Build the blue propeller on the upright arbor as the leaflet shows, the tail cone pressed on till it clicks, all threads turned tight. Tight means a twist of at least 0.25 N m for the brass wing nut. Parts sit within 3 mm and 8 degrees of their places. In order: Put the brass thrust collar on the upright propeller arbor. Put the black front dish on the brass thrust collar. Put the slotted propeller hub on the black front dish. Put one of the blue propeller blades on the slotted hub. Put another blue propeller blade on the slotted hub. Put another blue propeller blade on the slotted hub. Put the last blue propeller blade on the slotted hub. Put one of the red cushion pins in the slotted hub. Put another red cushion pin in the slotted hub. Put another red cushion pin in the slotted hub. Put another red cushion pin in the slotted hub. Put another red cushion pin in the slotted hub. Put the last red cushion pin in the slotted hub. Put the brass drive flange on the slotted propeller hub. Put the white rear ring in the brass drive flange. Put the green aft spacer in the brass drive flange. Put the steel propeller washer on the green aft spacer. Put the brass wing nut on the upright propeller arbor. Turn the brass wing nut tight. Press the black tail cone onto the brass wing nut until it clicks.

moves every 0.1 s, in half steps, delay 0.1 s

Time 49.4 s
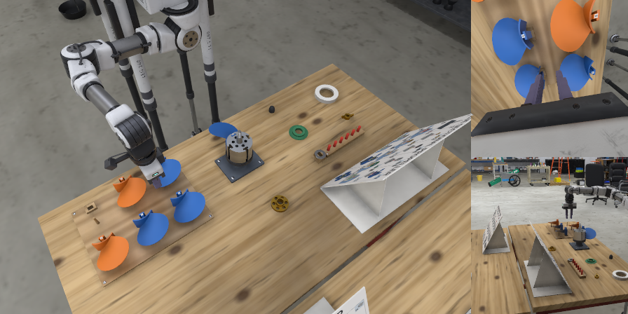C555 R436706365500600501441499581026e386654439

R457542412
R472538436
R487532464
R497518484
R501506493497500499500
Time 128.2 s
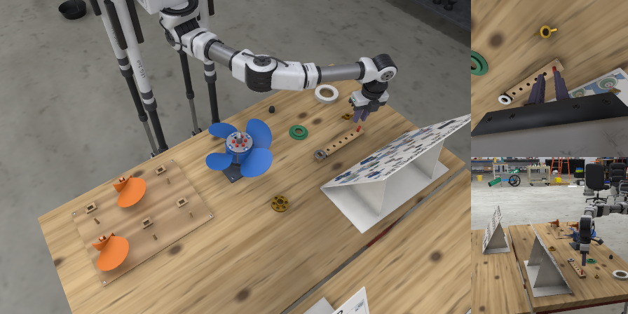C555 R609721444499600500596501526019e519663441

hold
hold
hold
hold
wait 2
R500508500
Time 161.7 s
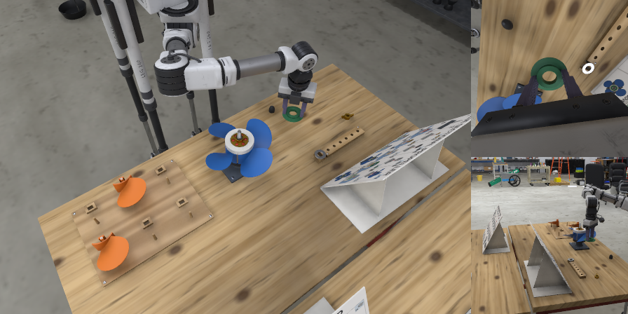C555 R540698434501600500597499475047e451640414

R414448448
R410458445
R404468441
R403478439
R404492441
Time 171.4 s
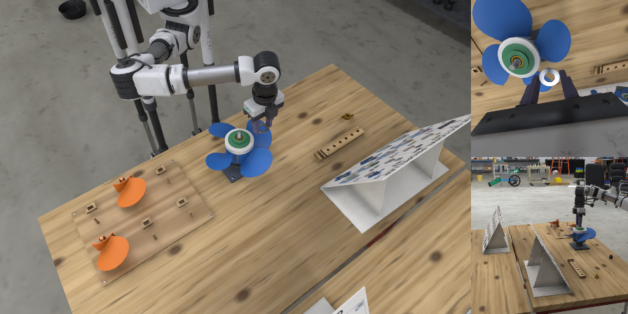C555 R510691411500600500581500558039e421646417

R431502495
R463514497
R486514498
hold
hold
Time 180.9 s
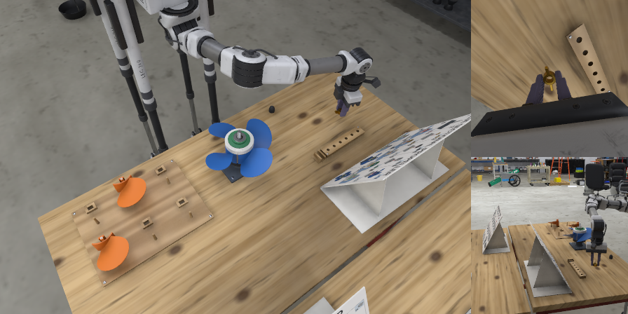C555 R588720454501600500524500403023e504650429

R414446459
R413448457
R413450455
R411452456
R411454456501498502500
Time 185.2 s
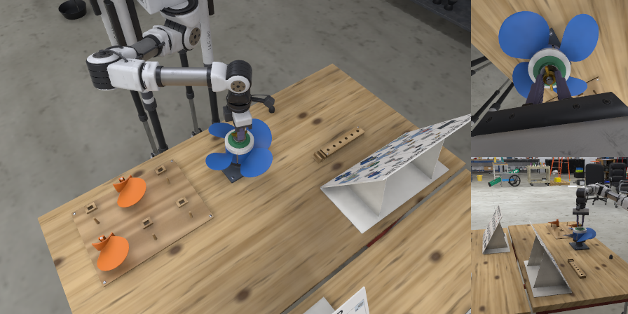C555 R500698409500600500506500400023e411644422

R502502499502606499500
R502502499500606500500
R502502499500608500500e503484505
R502502499500608500500e500502500
R502502499502606499500e500502500
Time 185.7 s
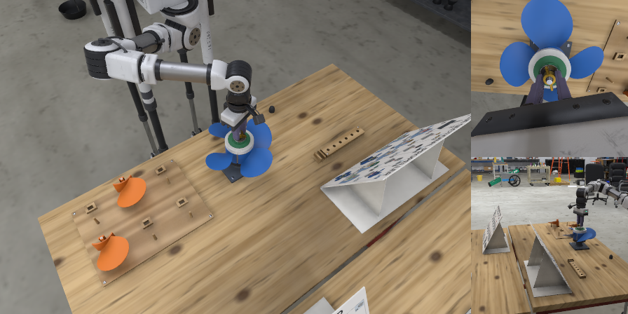C555 R500698410500600500427500432023e411639424

R502502499502600499533e500510496
R502502499500564500500
R502502499500524500500
hold
hold
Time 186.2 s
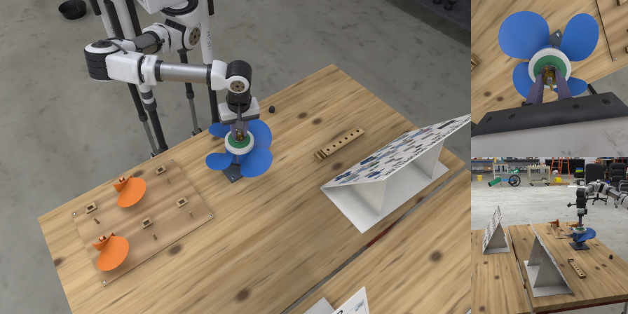C555 R500699409500600500403500474039e411639424

hold
hold
hold
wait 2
R510498502
R519498509
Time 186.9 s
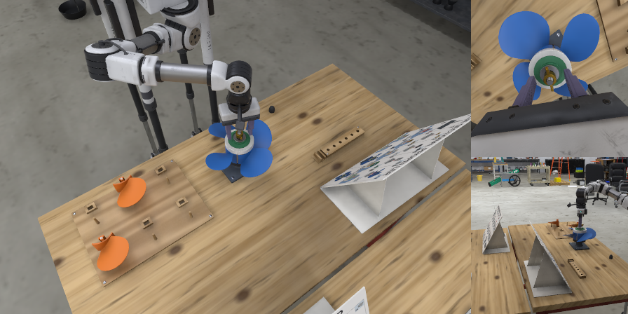C555 R501698410500600500404500473056e412639423

R513500523500496500500
R503500534500492500500
R506500537500490500500
R518500534500490500500e514506491
R529500524500490500500e527504487
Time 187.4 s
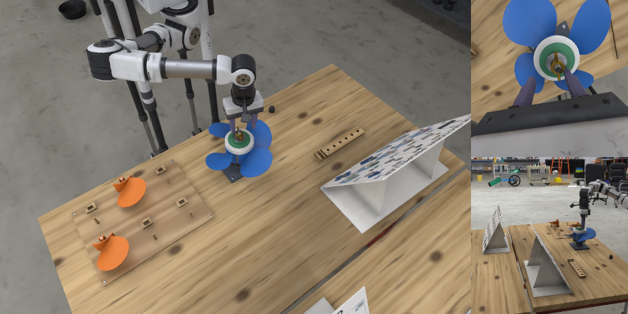C555 R504698417500600500406500467056e414639422

R535500512500490500500
R535500499502490499500
R533500487502490499500
R526502475500490500500
R518502467500490500500
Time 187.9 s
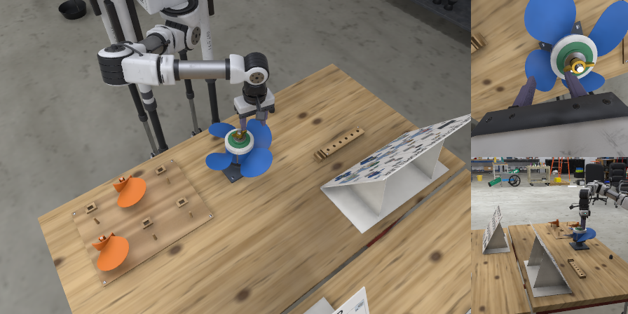C555 R512698416500600500409500459057e422639419

R509500463499490498500
R500500462499490498500
R485500467500490500500
R471500476500490500500
R465500486500490500500
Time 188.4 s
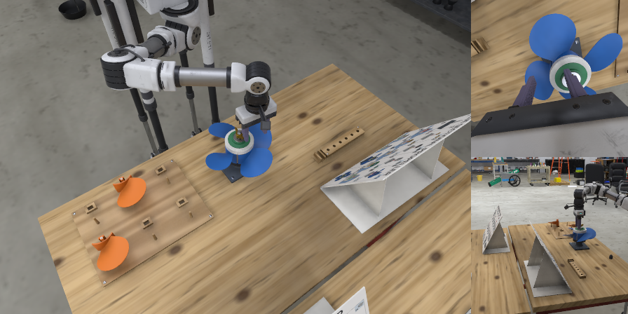C555 R511698408500600501413500450056e421642419

R461500496498490501500
R462502513498490501500
R469500528500490500500
R473500537500490500500
R478500539500490500500
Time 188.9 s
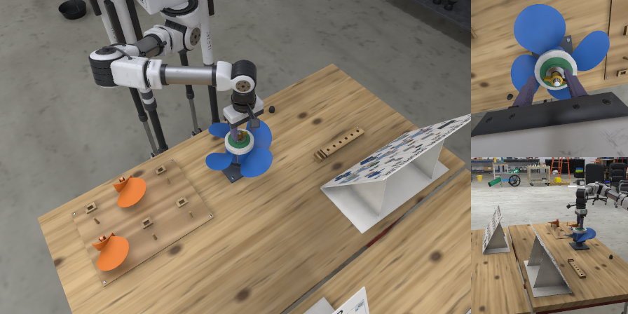C555 R502699413500600500419500442056e412642422

R492500539500492500500
R507500539500492500500
R522500534501490502500
R530500526503490501500
R534500511502490499500
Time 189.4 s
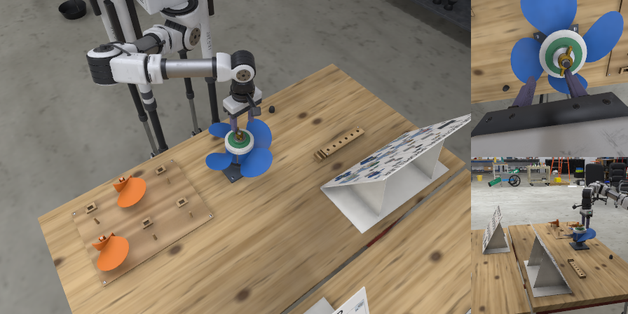C555 R505699421500600500424500435057e414641422

R535500495502490499500
R534500482500490500500
R528502476500490500500
R521500470499490498500
R512500465499490498500
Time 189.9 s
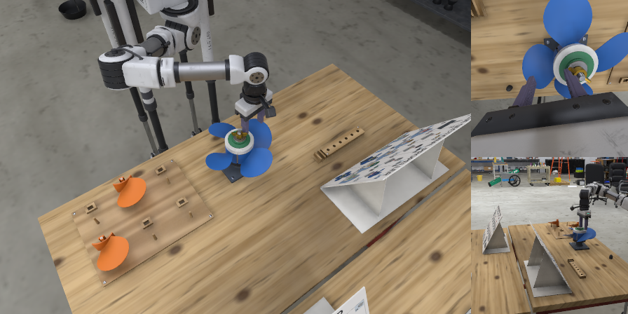C555 R512699416500600500430500428056e422642418

R496500464500490500500
R480502467500490500500
R468500475497490499500
R462500485497490499500
R461500501500490500500
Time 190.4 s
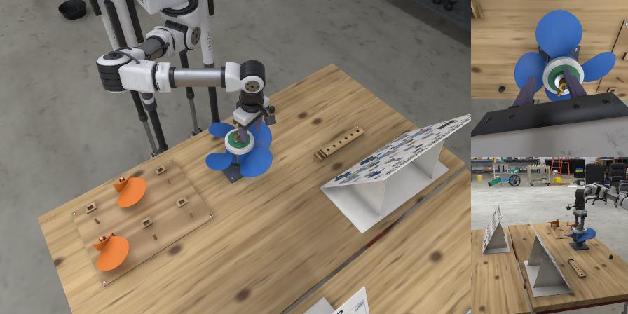C555 R507699410500600500436500423056e417644419

R461500516500490500500
R465500525500490500500e467510513
R468500531501490502500
R479500534501492502500
R494500538500492500500
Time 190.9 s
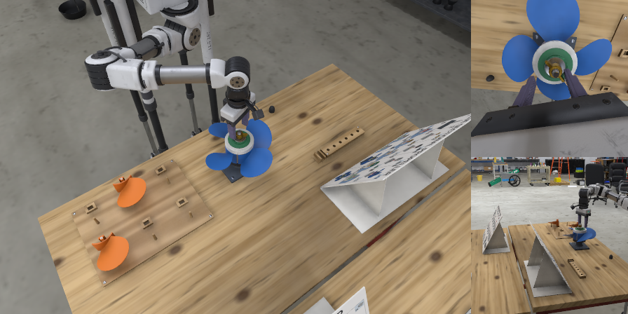C555 R499699417500600500444500417056e409646423

R509500538500490500500
R520500533501490502500
R530500521501490502500
R536502510500490500500
R538502496502490499500
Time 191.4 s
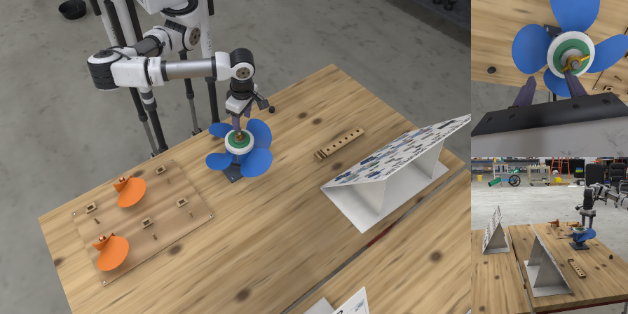C555 R504699422500600500451499413057e414645421

R535500486502490499500
R531500477499490498500
R522500472499490498500
R506500466500490500500
R492500464500490500500
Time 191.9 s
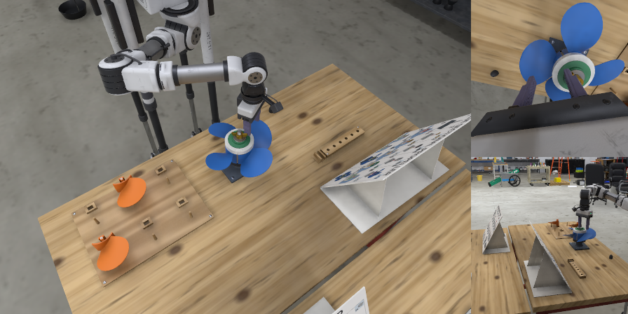C555 R510699416500600500460500408056e420646418

R480500467500490500500
R470500474499490498500
R462500489499490498500
R457502503498490501500
R457502511498490501500
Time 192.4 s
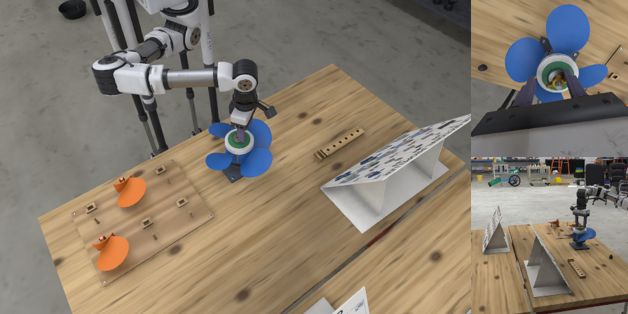C555 R502699412500600500469500405056e413648420

R459500517500490500500
R470500525500490500500
R482500533501490502500
R496500539501490502500
R507500539500492500500
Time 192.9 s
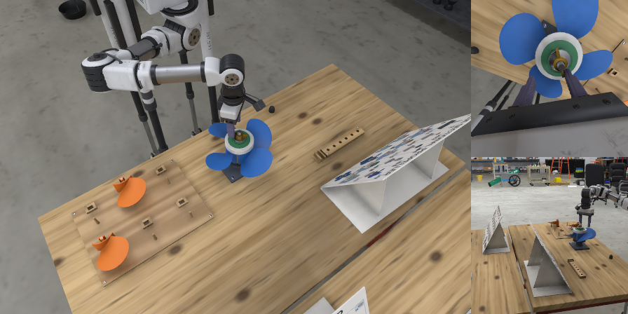C555 R496699420500600500478500403057e406648424

R521500530500492500500
R531500519500490500500
R537500504500490500500
R538500496500490500500
R536500487502490499500
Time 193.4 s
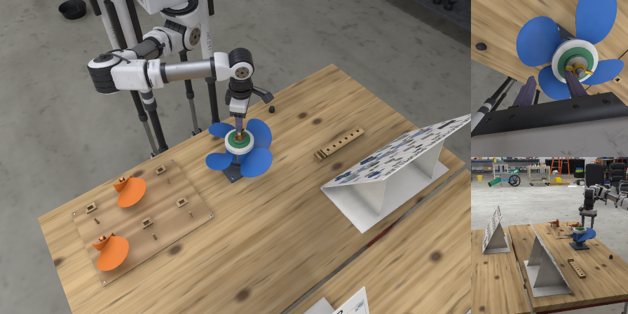C555 R503699423500600500485500401056e413647420

R531500481502490499500
R518500472499488498500
R503500463497490499500
R491500462500490500500
R479500465500490500500
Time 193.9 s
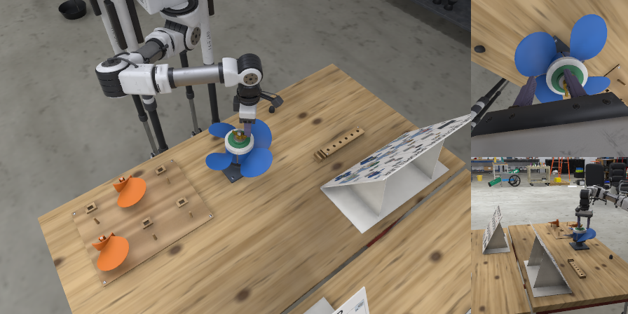C555 R506699415500600501495501400056e417649418

R469500477500490500500
R464500488499492498500
R474500497500494500500
R488502497
R497504488
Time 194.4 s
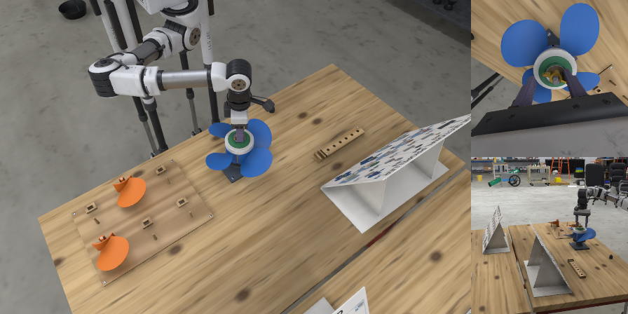C555 R501699412500600501501501400056e411651420

R500504480
R499502485
hold
hold
hold
R500500500498500501460
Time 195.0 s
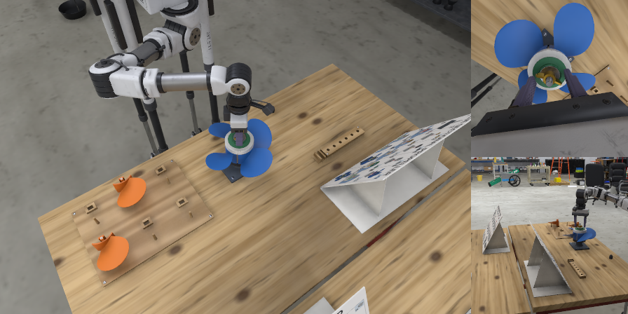C555 R500700409500600501501501400056e411651420

R500500500498500501460
R500500500500500500460
hold
R500500500500500500460
R500500500500500500466
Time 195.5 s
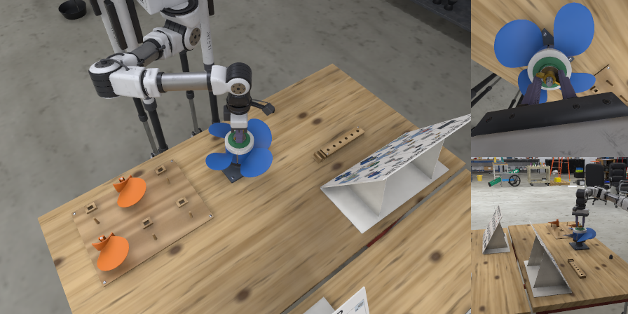C555 R500700409500600500501500400023e411651420

hold
hold
R502500499500522500500
R502500499500562500500e501490502
R502500499500590500500
R502500499500600500500
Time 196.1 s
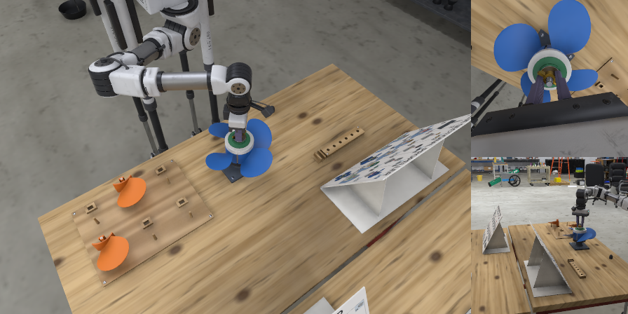C555 R500700409500600500464500407023e411649421

R502500499500602500500
R502500499502602499500
R502500499502596499500
R502500499500586500500
R502500499500574500500
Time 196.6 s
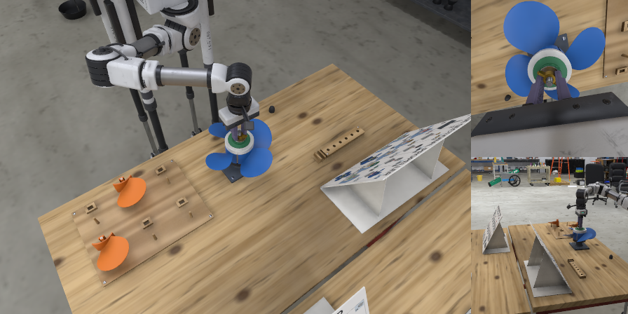C555 R500700409500600500408500460023e411641423

R502500499500558500500
R502500499500540500500
hold
hold
hold
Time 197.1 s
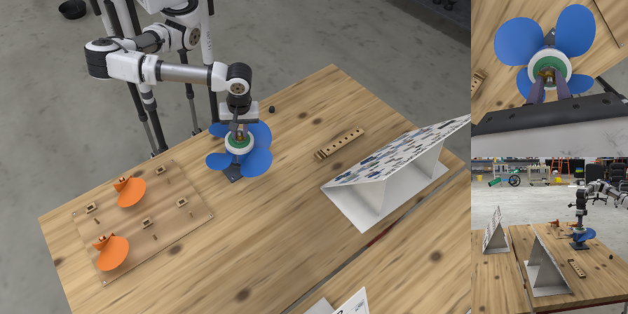C555 R500700409500600500400500494023e411638424

R502498499500504500527
hold
hold
hold
hold
hold
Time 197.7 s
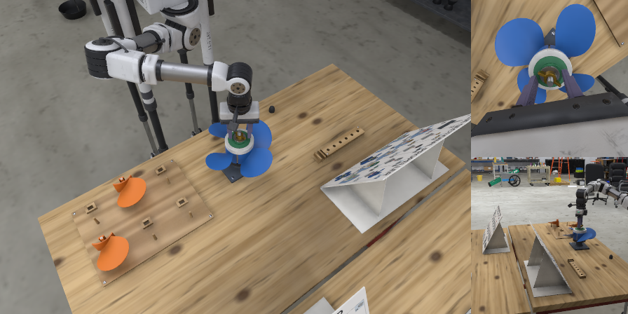C555 R501700409500600500400500496050e412637424

hold
hold
R500486500
R500468500
R502454504e497492504
R505454511e500508496
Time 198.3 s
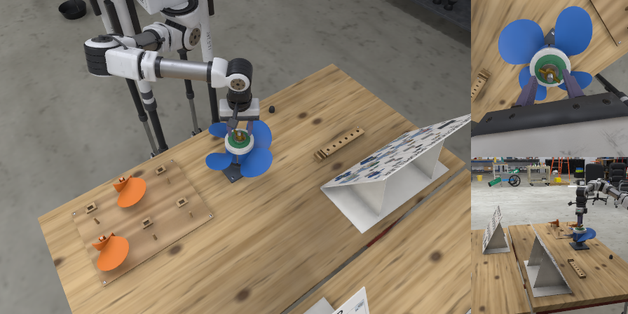C555 R501694410500600500400500496050e412636425

R516472534e511520486
R531492561500498500490
R542512580
R547524591500498500500
R549532594502498499500
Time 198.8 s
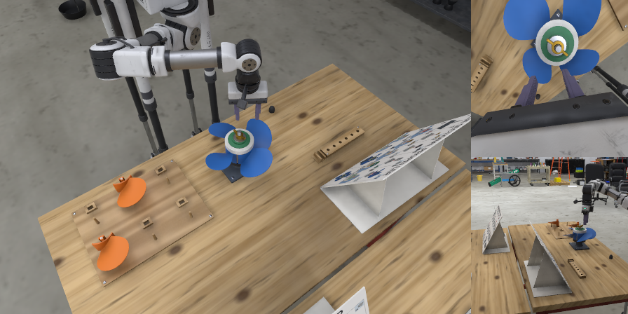C555 R509693426500600499400500495050e419636421

R548536592502498499500e560502478
R547540591502498499500e571532467
R546544589502498499500e578538468
R545548587e582522477
R543552586500498500500
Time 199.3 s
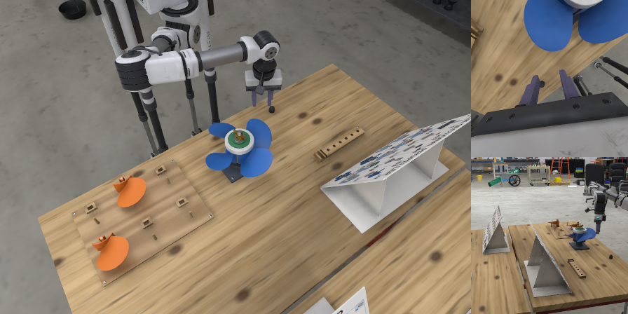C555 R521704450500600500400500493040e438641415

R544556583500496500500
R542564580
R535570570
R529572557
R517560536
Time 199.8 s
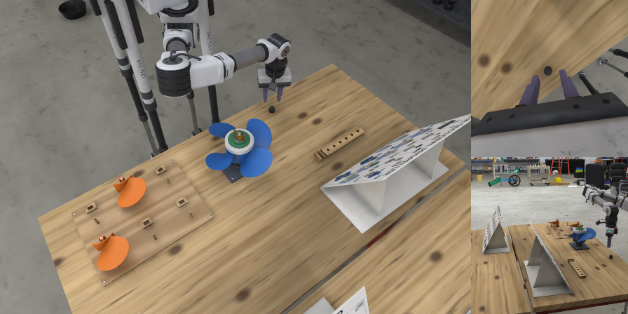C555 R531721469500600500400500491040e462644413

R509542518
R503522505
R501506502500498500500
hold
hold
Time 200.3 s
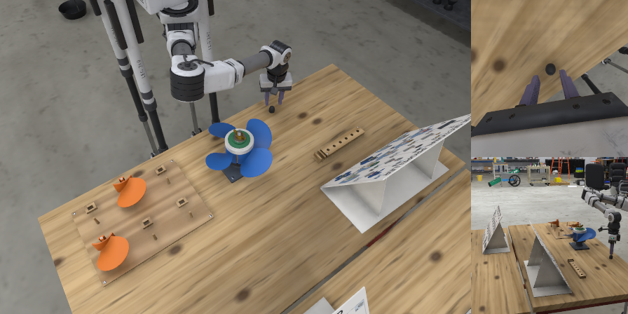C555 R532727471500600500400500491040e466647413

hold
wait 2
R497508499e496510495
R497518499
R497530499
R500538500
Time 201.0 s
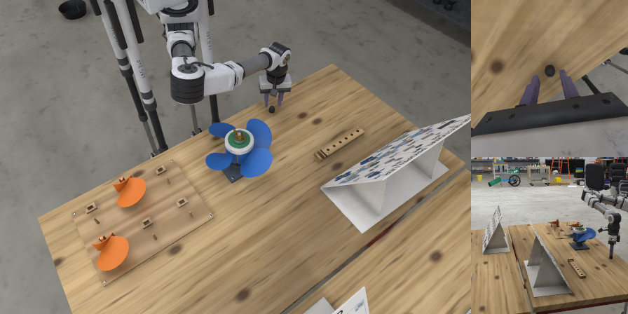C555 R532730471500600500400500491040e467649413

R500536500
R500528500
R500516500
hold
hold
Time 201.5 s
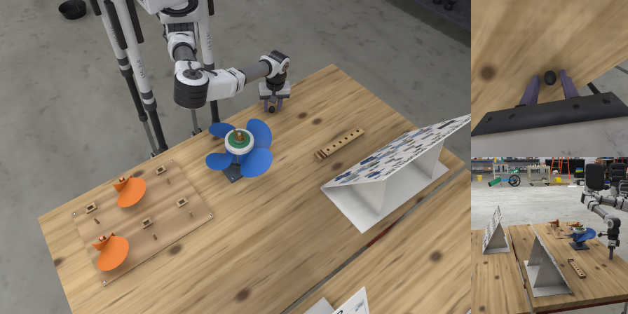C555 R532737471500600500400500491040e468653413

R500498500500500500460
hold
hold
hold
hold
hold
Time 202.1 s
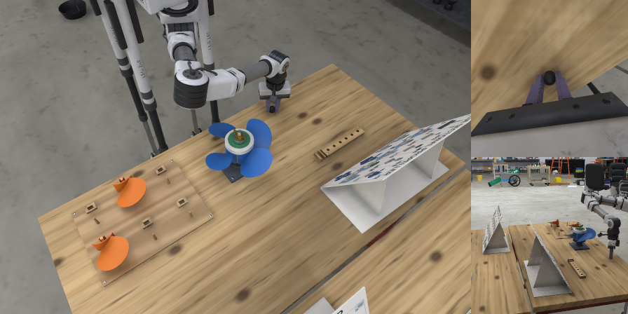C555 R532736471500600500400500491023e468653413

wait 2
R496486497
R488468493
R469448477
R453434460
R442428448
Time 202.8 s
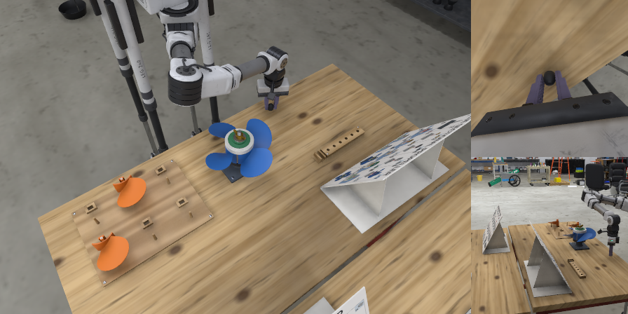C555 R526726467500600500400500491023e457646412

R441430439500500500500
R443430434e382480516
R444430429
R451432424
R455434419
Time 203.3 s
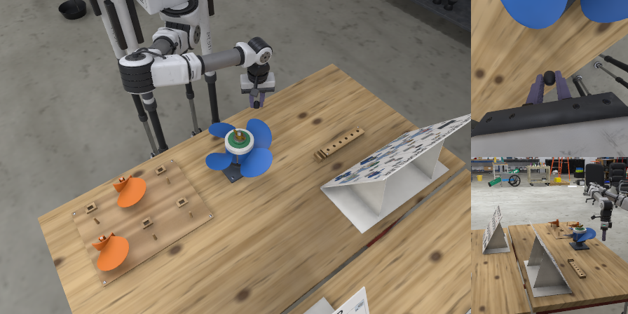C555 R511708449501600500400501491023e427640417

R461436417
R466436414
R471438410
R476442407
R484448406
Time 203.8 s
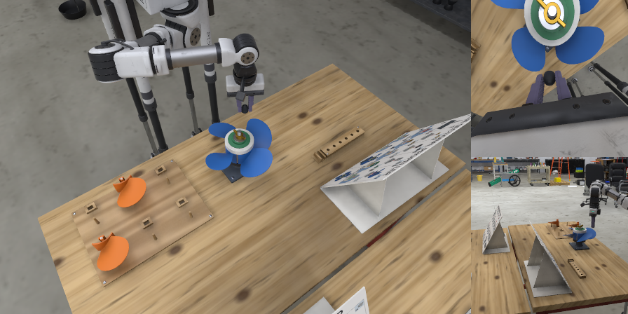C555 R503691426500600500400500491023e412639423

R491458409
R496476431
R501496455
R501504479
hold
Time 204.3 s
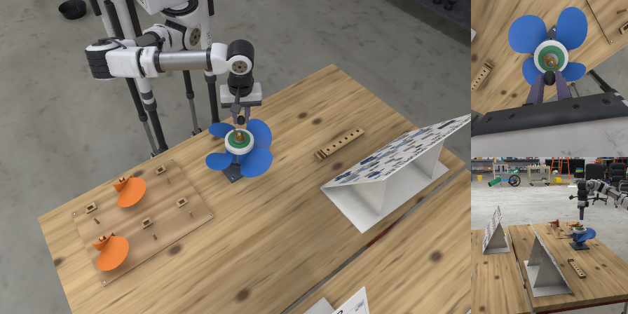C555 R502685410500600500400500491023e413638423

R500500500
hold
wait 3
R499512498e496514495
R496524495
R493530494
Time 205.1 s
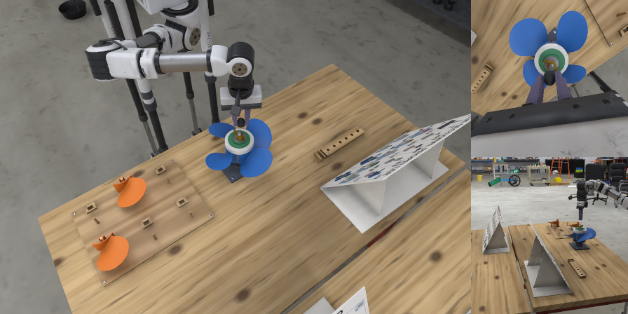C555 R501688410500600500400500491023e412641423

R493526494
R496516497
hold
R500506500
R500510500
